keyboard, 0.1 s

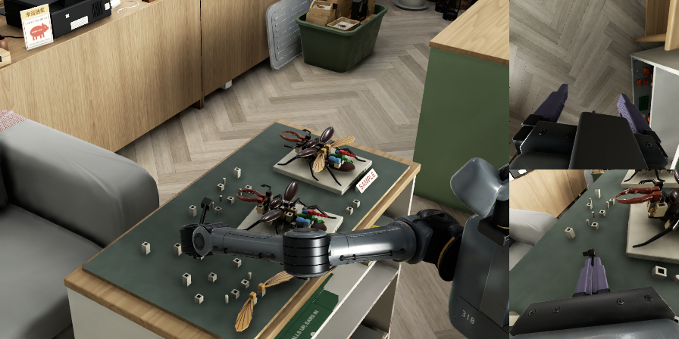R -109 1217 1592, 8 54 84, 100 -2 -9, 3. L 196 1404 930, 0 100 0, -55 0 84, 94. Base. Camera 2110, 1 54 84, 100 -2 0

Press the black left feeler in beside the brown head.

R> d1 r2 s2 k2 q3 l8 x3
